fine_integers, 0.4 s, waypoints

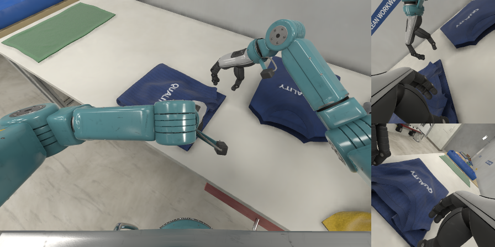R 584 -133 896, 0 1 -100, 48 88 1, 47, tips 15 15 124, 22 78 126, 4 78 126. L 402 -26 895, 1 0 -100, -96 27 -1, 48, tips 15 -15 125, 21 -78 126, 4 -78 126. Base. Head 0 57. Camera 145 0 1329, 54 0 -84, 0 -100 0
58415,-13336,89582,7731,30446,165,4750,1466,1546,12427,2154,7796,12564,378,7795,12562,40165,-2599,89504,-18903,24964,-127,4794,1485,-1530,12450,2097,-7821,12562,397,-7827,12571,0,0,0,13,9998

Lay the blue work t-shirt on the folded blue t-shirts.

60122,-11412,88821,7576,30416,328,4920,1478,1529,12427,2153,7879,12564,379,7881,12484,41957,-619,88741,-21938,22141,-263,4952,1498,-1489,12459,2095,-7877,12563,398,-7907,12571,17,18,-1,13,9996
